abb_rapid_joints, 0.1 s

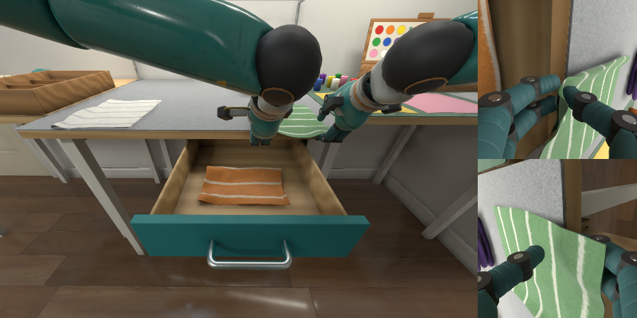R joints 74 65 -74 114 19 -63 -91, 592 -210 799, 74 1 -67, -67 1 -74, 22, tips 0 -21 145, 12 19 146, -12 18 147. L joints 94 24 -88 95 -156 83 103, 568 -46 796, 75 1 -66, 66 0 75, 0, tips 0 12 145, 12 -6 146, -12 -5 147. Torso joints 426. Base. Head 0 35. Camera 190 0 976, 82 0 -57, 0 -100 0
T_ROB_R: MoveAbsJ [74.0,64.6,-74.2,113.6,19.4,-62.7,-91.3], vmax, fine, tool0;
T_ROB_R: g_MoveTo 22.1;
T_ROB_R: Set_thumb [0.0,-20.9,145.1];
T_ROB_R: Set_index [11.5,18.6,146.5];
T_ROB_R: Set_middle [-11.5,18.1,146.5];
T_ROB_L: MoveAbsJ [93.9,24.1,-88.4,94.5,-155.8,82.9,103.4], vmax, fine, tool0;
T_ROB_L: g_MoveTo 0.0;
T_ROB_L: Set_thumb [0.0,11.9,145.2];
T_ROB_L: Set_index [11.5,-5.6,146.4];
T_ROB_L: Set_middle [-11.5,-4.9,146.7];
Set_torso [425.9];
Set_base [0.0,0.0,0.0];
Set_head [0.0,35.1];

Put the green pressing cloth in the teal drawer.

T_ROB_R: MoveAbsJ [73.7,64.8,-74.3,114.1,19.0,-62.9,-91.1], vmax, fine, tool0;
T_ROB_R: g_MoveTo 14.6;
T_ROB_R: Set_thumb [0.0,-16.9,145.1];
T_ROB_R: Set_index [11.5,14.0,146.4];
T_ROB_R: Set_middle [-11.5,13.1,146.5];
T_ROB_L: Set_thumb [0.0,-3.9,137.8];
T_ROB_L: Set_index [11.5,6.5,140.7];
T_ROB_L: Set_middle [-11.5,7.0,140.6];
